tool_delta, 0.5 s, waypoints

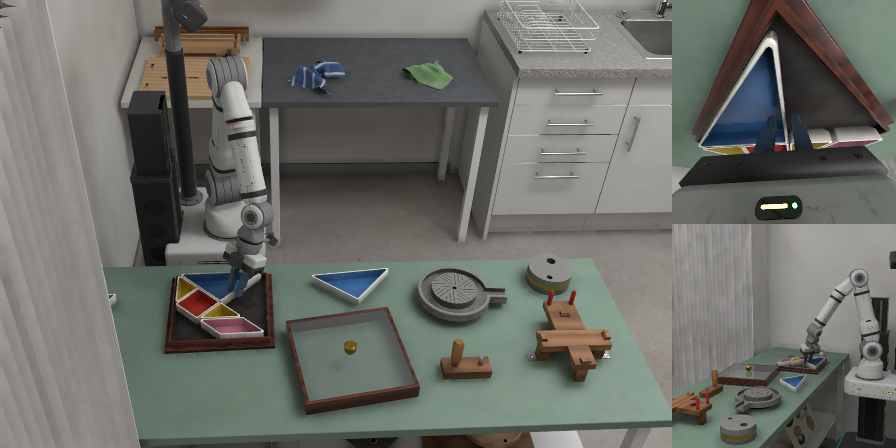R -228 1376 1484, -28 91 -31, 77 2 -63, 22. Base. Camera 1419, 2 61 79, 100 -3 0

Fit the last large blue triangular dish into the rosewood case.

R521528448481500458500
